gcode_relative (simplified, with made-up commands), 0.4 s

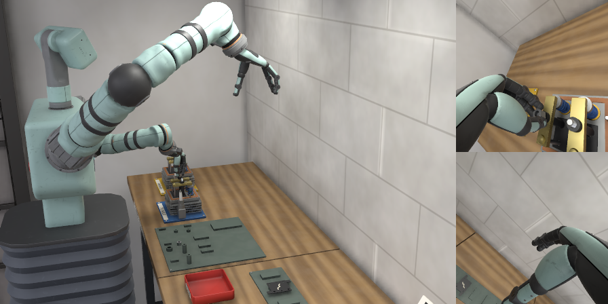R 484 -283 1464, 0 0 -100, 100 0 0, 81, tips 13 -10 103, 18 89 104, 3 90 105. L 378 391 1025, 0 0 -100, -63 -78 0, 8, tips 13 -27 105, 21 -48 106, 5 -47 105. Base. Camera 85 -1640 1756, 22 93 -30, 97 -24 -3

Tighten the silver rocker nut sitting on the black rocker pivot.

T2 G91 G1 X-0.2 Y0.4 Z0.3 A0.0 B0.1 C-23.0 S0.0
T2 M100 (thumb) 0.0 -3.2 -1.1
T2 M100 (index) -0.3 2.0 -0.4
T2 M100 (middle) 0.0 1.3 -0.9
